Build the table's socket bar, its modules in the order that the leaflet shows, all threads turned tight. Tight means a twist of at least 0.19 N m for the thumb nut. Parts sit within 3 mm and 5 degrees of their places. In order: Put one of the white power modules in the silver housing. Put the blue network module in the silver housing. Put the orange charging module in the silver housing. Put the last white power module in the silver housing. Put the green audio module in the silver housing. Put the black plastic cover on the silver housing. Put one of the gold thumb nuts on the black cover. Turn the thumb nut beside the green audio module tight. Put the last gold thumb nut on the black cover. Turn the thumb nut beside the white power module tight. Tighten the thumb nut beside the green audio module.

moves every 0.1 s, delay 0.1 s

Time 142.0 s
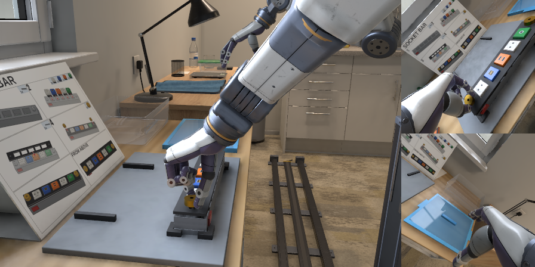C517 R533531560500600500401500514096t515488623i521606624m504606625r487607622l472604602e631508536 L496570403499600498587500451004t502469625i528444625m507456570r490458562l478459556e537477324

Lt501504500i499493501
Lt509507500i492491500
Lt515507500i486491500
Lt515505500i487495500
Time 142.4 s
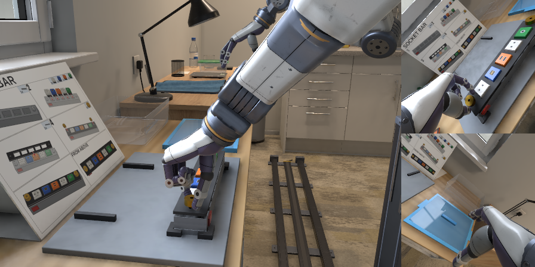C517 R533531560500600500401500514096t515488623i521606624m504606625r487607622l472604602e631508536 L495571403499600498587500451011t503472624i528437625m507456570r490458562l478459556e537477324

Lt509498499i492503500
Lt504489498i499511498
Lt501483496i502517496
Lt497485497i502516496
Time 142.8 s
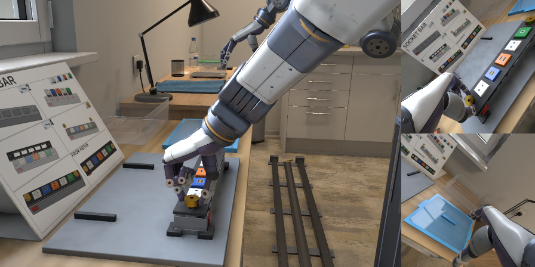C517 R533531560500600500401500514096t515488623i521606624m504606625r487607622l472604602e631508536 L495571403499600498587500451011t517472624i516436625m507456570r490458562l478459556e537477324

Li502515496
Lt497485496i503515495
Lt497484496i504515495
Lt496483496i504515495
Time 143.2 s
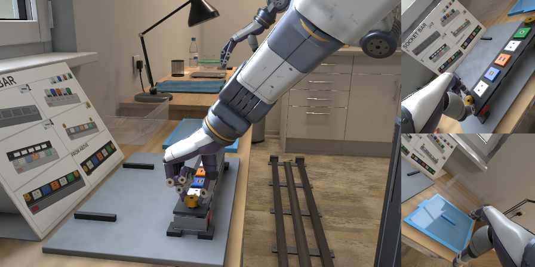C517 R533531560500600500401500514096t515488623i521606624m504606625r487607622l472604602e631508536 L495570403499600498587500451010t514472624i517438625m507456570r490458562l478459556e537477324

Lt497482496i504515495
Lt497481496i503516495
Lt499481497
Lt501481497i499515496
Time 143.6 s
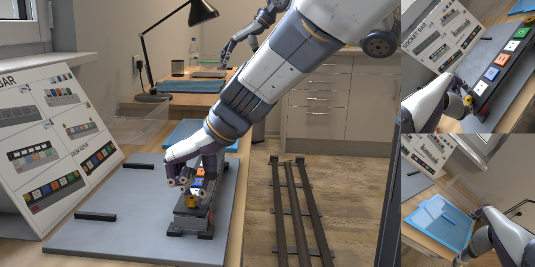C517 R533531560500600500401500514096t515488623i521606624m504606625r487607622l472604602e631508536 L496571403499600498587500451007t509470625i524441625m507456570r490458562l478459556e537477324

Lt495496500i504500501
Lt494498499i505497500
Lt494500499i505495500
Lt498502499i501494500
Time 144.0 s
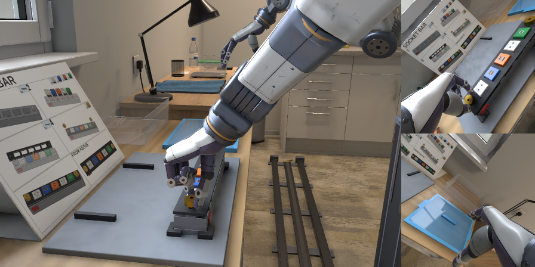C517 R533531560500600500401500514096t515488623i521606624m504606625r487607622l472604602e631508536 L496570403499600498587500451004t501469625i529443625m507456570r490458562l478459556e537477324

Lt506506499i495492500
Lt513507500i488491501
Lt516506500i485494500
Lt512501500i490500500
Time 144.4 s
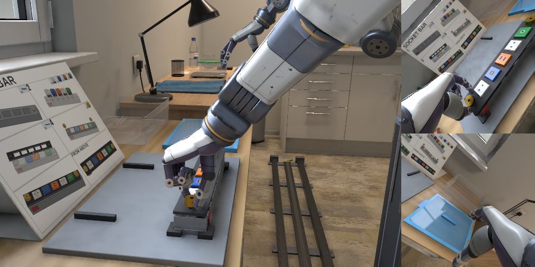C517 R533531560500600500401500514096t515488623i521606624m504606625r487607622l472604602e631508536 L495571403499600498587500451013t505473624i525434625m507456570r490458562l478459556e537477324

Lt506493499i497508499
Lt502485497i501515497
Lt501483496i502516496
Lt497485497i502515496
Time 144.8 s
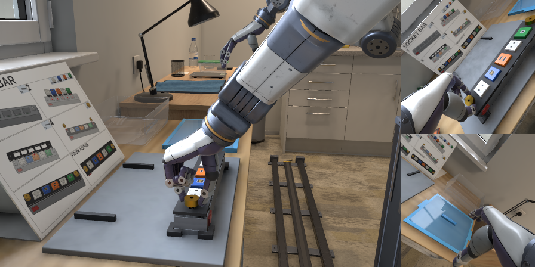C517 R533531560500600500401500514096t515488623i521606624m504606625r487607622l472604602e631508536 L495571403499600498587500451011t517472624i516436625m507456570r490458562l478459556e537477324

Lt497486496i503515495
Lt497485496i504515495
Lt496484496i504515495
Lt496483496i504515495
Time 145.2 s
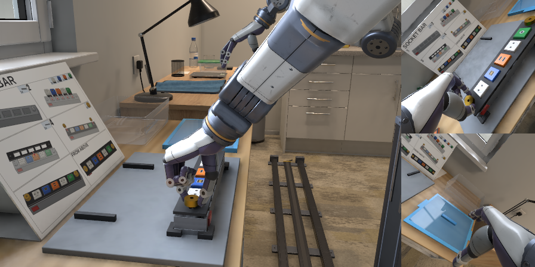C517 R533531560500600500401500514096t515488623i521606624m504606625r487607622l472604602e631508536 L495571403499600498587500451009t514471624i518438625m507456570r490458562l478459556e537477324

Lt497482496i503515495
Lt498481496i501515495
Lt500481497i500515496
Li498514496
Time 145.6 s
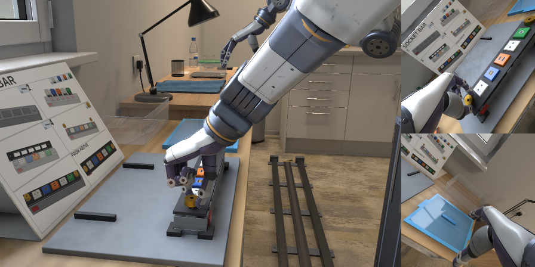C517 R533531560500600500401500514096t515488623i521606624m504606625r487607622l472604602e631508536 L496571403499600498587500451005t507469625i525443625m507456570r490458562l478459556e537477324

Lt494497500i504498501
Lt493500499i505495500
Lt495501499i504494500
Lt503505499i498492500
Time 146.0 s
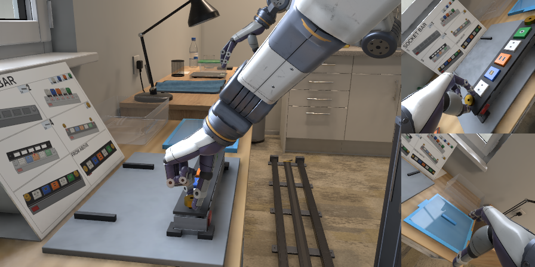C517 R533531560500600500401500514096t515488623i521606624m504606625r487607622l472604602e631508536 L495571403499600498587500451004t499468625i530442625m507456570r490458562l478459556e537477324

Lt511507500i490491501
Lt516507500i486492501
Lt514503500i488497500
Lt508496499i494505499
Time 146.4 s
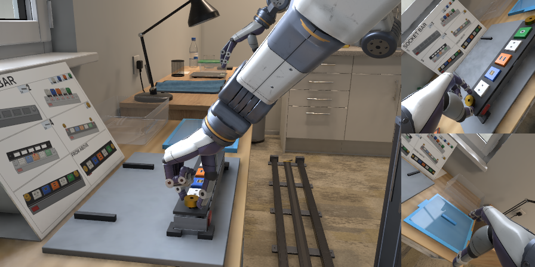C517 R533531560500600500401500514096t515488623i521606624m504606625r487607622l472604602e631508536 L495571403499600498587500451016t512476624i519432626m507456570r490458562l478459556e537477324

Lt503488498i499512498
Lt501483496i502517496
Lt497485497
Li503515495
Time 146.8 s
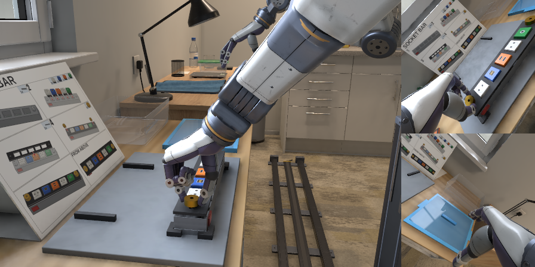C517 R533531560500600500401500514096t515488623i521606624m504606625r487607622l472604602e631508536 L495571403499600498587500451010t516472624i515437625m507456570r490458562l478459556e537477324

Lt497485496i504515495
Lt497484496i504516495
Lt497483496i504516495
Lt497482496i503515495
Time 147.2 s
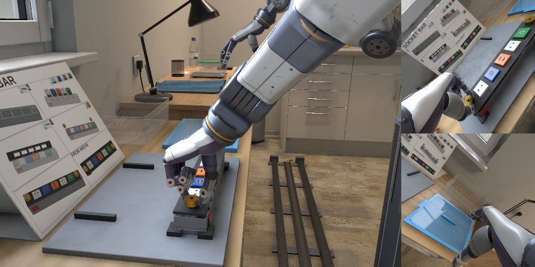C517 R533531560500600500401500514096t515488623i521606624m504606625r487607622l472604602e631508536 L496571403499600498587500451009t513471624i519439625m507456570r490458562l478459556e537477324

Lt498481496i502515495
Lt499481497i500515496
Lt501481497
Lt495496499i504499500
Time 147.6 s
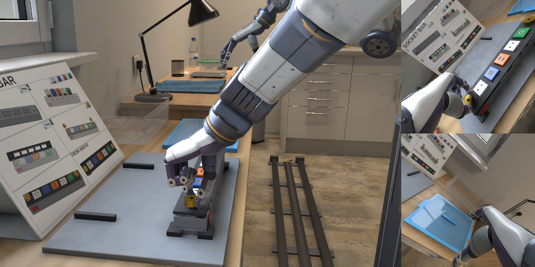C517 R533531560500600500401500514096t515488623i521606624m504606625r487607622l472604602e631508536 L496570403499600498587500451004t506469625i526444625m507456570r490458562l478459556e537477324

Lt494499499i506496500
Lt494500499i506495500
L498501500t499503499i500494500
Lt507506500i493492501
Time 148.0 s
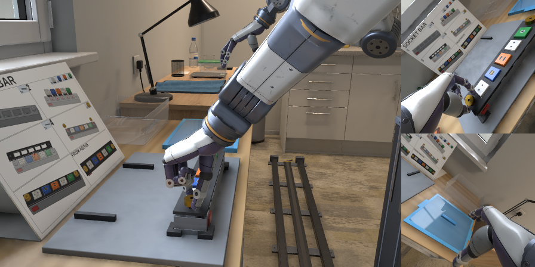C517 R533531560500600500401500514096t515488623i521606624m504606625r487607622l472604602e631508536 L495571403499600498587500451005t499469624i531442625m507456570r490458562l478459556e537477324

Lt514507500i487491501
Lt515506500i486495500
Lt510499499i491501499
Lt505491498i498509498
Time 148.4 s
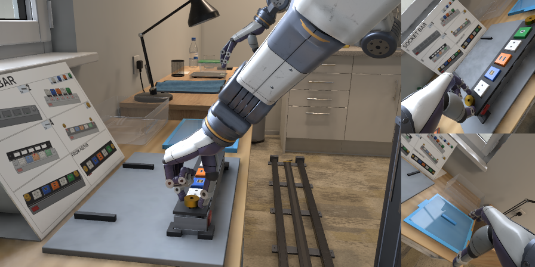C517 R533531560500600500401500514096t515488623i521606624m504606625r487607622l472604602e631508536 L495571403499600498587500451017t514476624i517432625m507456570r490458562l478459556e537477324

Lt502484497i502516497
Lt498485497i503516496
Li502515496
Lt497485496i502515495
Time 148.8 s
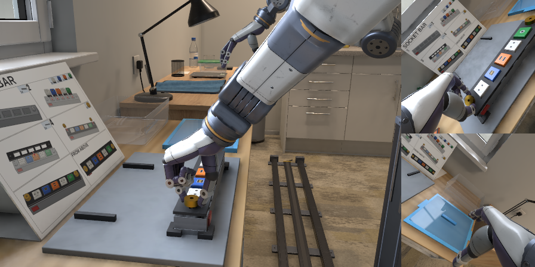C517 R533531560500600500401500514096t515488623i521606624m504606625r487607622l472604602e631508536 L495571403499600498587500451010t515472624i516437625m507456570r490458562l478459556e537477324

Li503515495
Lt497484496i504515495
Lt497482496i504516495
Lt497481497i503516495
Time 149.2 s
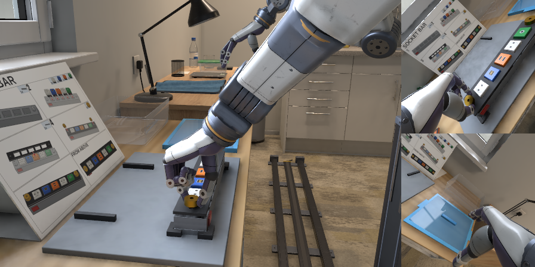C517 R533531560500600500401500514096t515488623i521606624m504606625r487607622l472604602e631508536 L496571403499600498587500451009t511471624i521439625m507456570r490458562l478459556e537477324

Lt499481497i501516495
Lt501481497
Lt495496499i503501500
Lt495498499i505498500
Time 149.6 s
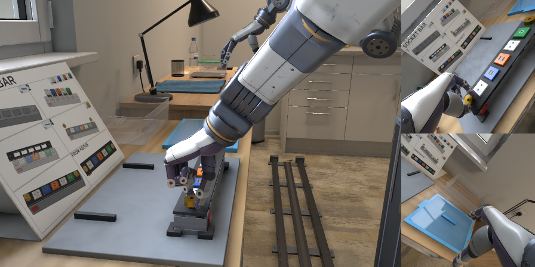C517 R533531560500600500401500514096t515488623i521606624m504606625r487607622l472604602e631508536 L496571403499600498587500451004t504468625i526444625m507456570r490458562l478459556e537477324

Lt494500499i506496500
Lt498502500i503495501
Lt505505500i496493501
Lt512507500i489491501
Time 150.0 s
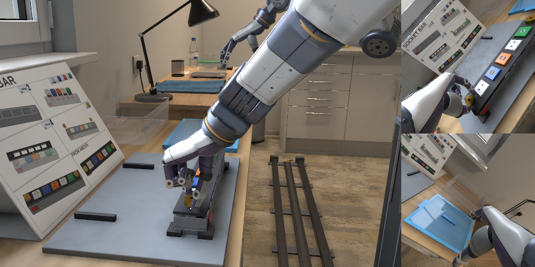C517 R533531560500600500401500514096t515488623i521606624m504606625r487607622l472604602e631508536 L495571403499600498587500451006t499469624i531441625m507456570r490458562l478459556e537477324

Lt516507500i485492500
Lt512502500i489498500
Lt507494499i495506499
Lt502486497i500514497
